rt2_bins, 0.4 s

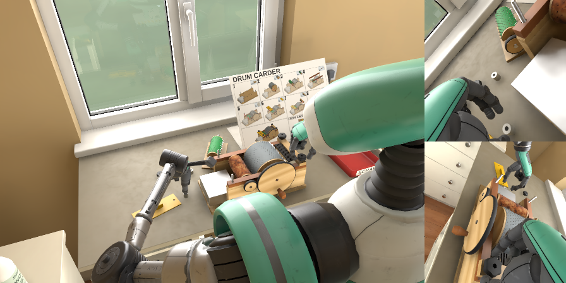R 472 -165 986, -1 -1 -100, 26 96 -1, 17, tips 16 26 124, 15 70 125, 7 44 71, -10 41 64, -21 40 58. L 570 204 896, 0 3 -100, -96 27 1, 30, tips 15 -25 124, 23 -69 125, 6 -69 125, -10 -40 66, -21 -39 60. Base. Camera -215 330 1655, 77 -23 -59, -32 -95 -5

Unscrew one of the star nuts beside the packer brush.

0 128 128 128 128 128 128 255 126 135 126 130 121 127 128 128 128 128 128 128 128 128 128 128 128 128 128 128 128 176 128 128 128 128 128 128 128 128 128 128 128 128 128 128 128 128 128 128
